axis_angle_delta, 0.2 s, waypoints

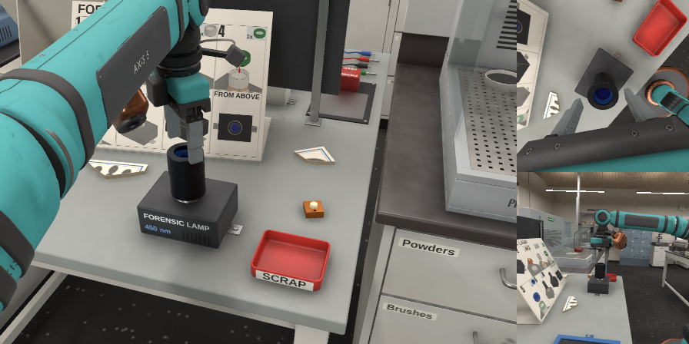R 599 282 162, 0 0 -100, -37 -93 0, 75. Camera 156 -203 561, 65 50 -57, 62 -79 2

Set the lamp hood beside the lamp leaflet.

position: 0.0 0.0 -3.6; rotation: 0.12 -0.01 0.99 0.2
